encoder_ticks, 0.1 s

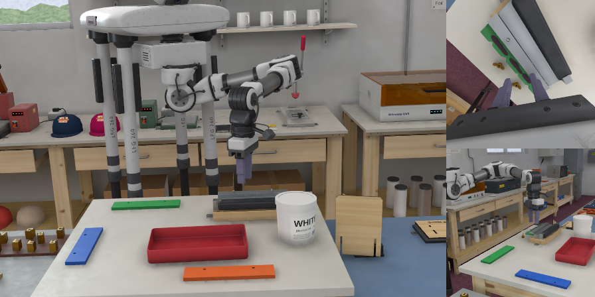R joints -57 103 90 116 78 84 83, 679 -12 930, 0 0 -100, 62 -78 0, 38. Torso joints 622. Camera 1985 -743 1422, -86 44 -26, 46 89 -4
1401,3219,3075,3365,2938,3007,2996,38,622

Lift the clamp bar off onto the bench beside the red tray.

1413,3224,3085,3333,2934,3002,2903,38,622
